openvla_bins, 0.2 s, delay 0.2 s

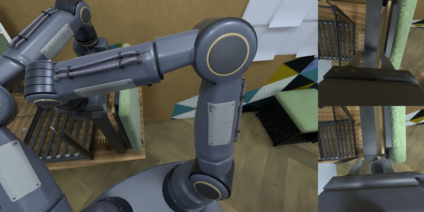R -218 14 493, -4 25 97, 99 -9 7, 58. L -243 -170 613, -2 41 91, 99 -9 6, 58. Base. Camera 881, 0 -58 -82

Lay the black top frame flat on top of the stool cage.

127 129 135 128 128 128 134 128 130 132 128 128 128 135 128 128 128
